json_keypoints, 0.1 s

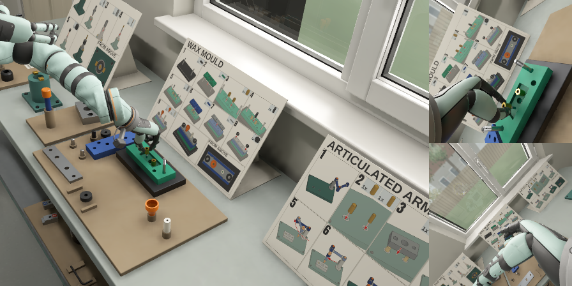R 352 100 501, 20 96 -17, 88 -26 -40, 81, tips 13 -10 103, 18 89 104, 3 90 105. L 592 239 77, 0 22 -97, -98 -17 -4, 2, tips 13 -28 104, 14 -49 105, 5 -37 58. Camera 419 -736 827, 28 76 -59, 95 -29 9
{"right": {"points": [328.0, -15.5, 522.5, 307.8, 113.0, 521.5, 396.5, 87.2, 481.5], "thumb": [12.6, -10.3, 103.3], "index": [17.8, 89.0, 104.3], "middle": [3.4, 89.6, 105.3]}, "left": {"points": [592.1, 212.2, 193.9, 581.6, 237.2, 76.5, 603.0, 240.9, 77.4], "thumb": [12.6, -28.3, 104.0], "index": [13.5, -48.7, 105.3], "middle": [5.4, -36.7, 57.8]}}

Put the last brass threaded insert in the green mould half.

{"right": {"points": [328.2, -15.7, 522.3, 308.0, 112.9, 521.4, 396.7, 87.1, 481.5]}, "left": {"points": [590.3, 211.5, 190.0, 582.6, 237.2, 72.6, 602.2, 240.6, 73.8], "thumb": [13.3, -33.6, 102.6], "index": [14.2, -44.0, 103.9], "middle": [5.3, -36.6, 58.4]}}
